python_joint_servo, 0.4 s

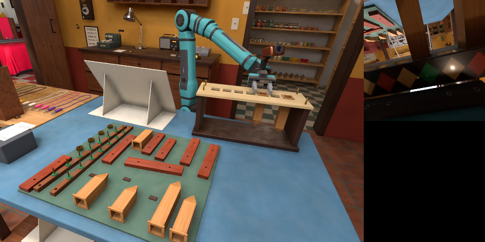R joints -47 -13 129 -96 58 116, 564 265 993, 97 -20 -16, 21 98 1, 48. Base. Camera 1351 -55 1248, -88 -1 -47, -3 100 4
arm.servo_j([-0.824, -0.229, 2.255, -1.670, 1.019, 2.017])
arm.gripper.move(0.048)
base.move(0.000, 0.000, 0.000)

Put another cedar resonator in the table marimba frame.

arm.servo_j([-0.783, -0.239, 2.138, -1.537, 1.015, 1.819])
